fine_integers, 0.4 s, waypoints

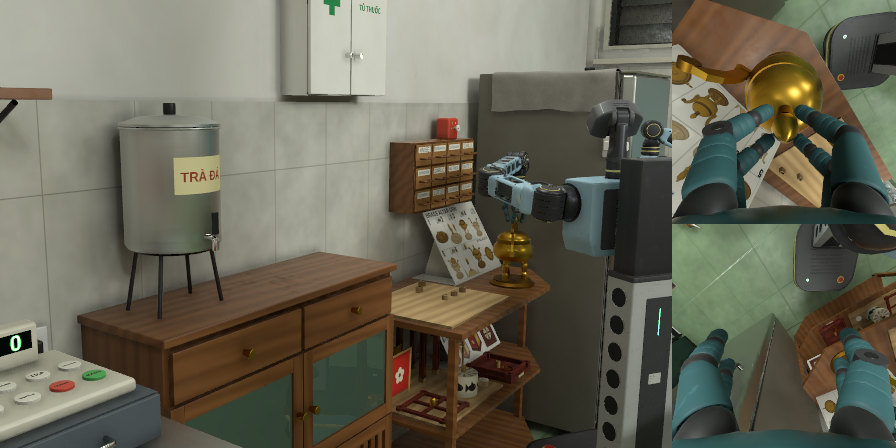R 218 -301 371, 0 0 -100, 0 100 0, 112, tips 19 -66 131, 19 66 131, -19 66 131, -19 -66 131. L 531 22 251, 0 0 -100, -99 12 0, 20, tips 18 18 131, 19 -18 131, -19 -18 131, -19 18 131. Base. Camera -1698 1624 676, 92 -36 -17, -37 -93 0
21818,-30073,37072,13,-31396,-29,11170,1857,-6591,13113,1857,6576,13119,-1857,6578,13118,-1857,-6578,13118,53089,2220,25050,20799,-23478,-1,2043,1834,1836,13126,1857,-1826,13120,-1857,-1826,13091,-1857,1804,13092,0,0,0

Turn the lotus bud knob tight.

21810,-30086,37065,12,-31395,-21,11170,1857,-6583,13117,1857,6567,13123,-1857,6567,13123,-1857,-6567,13123,53078,2241,25216,29834,-9729,-6,2050,1845,1882,13116,1857,-1898,13170,-1857,-1874,13068,-1857,1847,13094,2,0,1
